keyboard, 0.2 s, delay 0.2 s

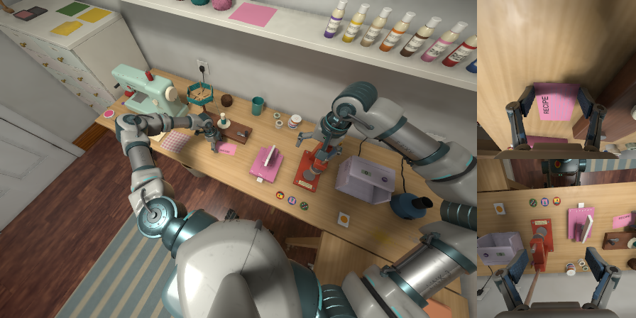R 254 481 269, 0 100 0, -89 0 45, 96. L -127 843 507, 20 98 -5, 26 0 96, 75. Camera 1613, 0 90 44, 100 0 0

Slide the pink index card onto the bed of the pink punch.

L> d1 r8 s1 x5
